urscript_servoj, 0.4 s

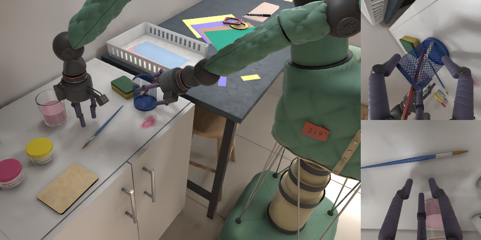R joints 49 55 2 63 -18 46 17, 456 -661 28, 0 0 -100, 82 57 0, 40. L joints -65 69 61 22 121 11 -49, 263 -562 64, 8 -81 -58, -6 58 -81, 92. Torso joints 245. Camera 872 -52 656, -63 -39 -67, -56 83 5
servoj([0.8585, 0.9514, 0.0377, 1.0977, -0.3177, 0.8075, 0.2960]) # right
rq_move(154) # right
servoj([-1.1268, 1.2081, 1.0607, 0.3860, 2.1181, 0.1944, -0.8635]) # left
rq_move(24) # left
set_torso([0.245])

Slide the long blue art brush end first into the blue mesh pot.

servoj([0.7951, 0.8355, 0.1005, 1.2536, -0.3713, 0.7292, 0.3213]) # right
servoj([-1.1260, 1.2122, 1.0601, 0.3823, 2.1189, 0.1964, -0.8644]) # left
rq_move(38) # left
